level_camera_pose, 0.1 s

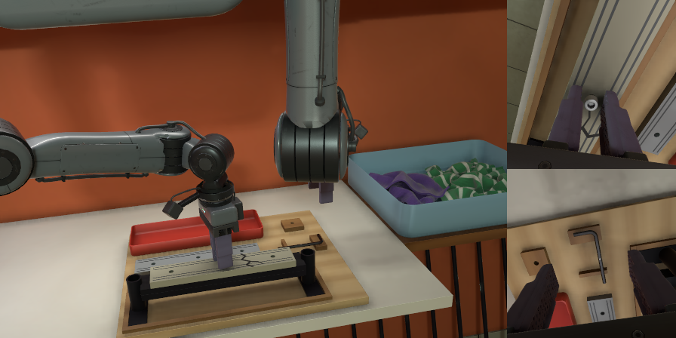R 123 428 967, 0 100 0, 18 0 -98, 72. L -89 484 798, 1 100 1, -37 0 93, 22. Base. Camera 590, -2 36 93, 100 6 0
R531607492500600500518500402072 L478621450501600501463500593022 B500500500

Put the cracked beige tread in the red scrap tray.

L478621450501600500507500600022
